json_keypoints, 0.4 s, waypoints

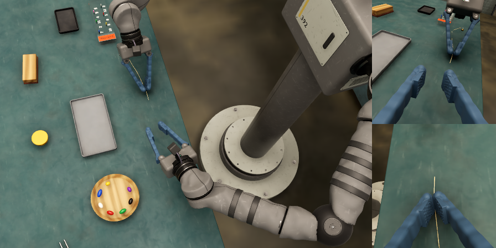R 555 -122 21, -6 65 -76, 100 10 1, 0. L 578 60 84, 18 -92 -35, -98 -19 0, 25. Camera 752 478 1203, -22 -34 -92, -94 33 10
{"right": {"points": [561.7, -199.2, 112.0, 544.8, -122.7, 20.5, 564.7, -120.8, 20.6]}, "left": {"points": [556.0, 170.9, 125.6, 555.2, 56.1, 83.8, 599.8, 64.8, 83.8]}}

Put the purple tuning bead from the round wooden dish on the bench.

{"right": {"points": [561.7, -199.2, 111.9, 544.8, -122.7, 20.5, 564.7, -120.8, 20.6]}, "left": {"points": [661.8, 234.2, 155.4, 657.3, 156.1, 62.4, 694.7, 163.1, 62.5]}}
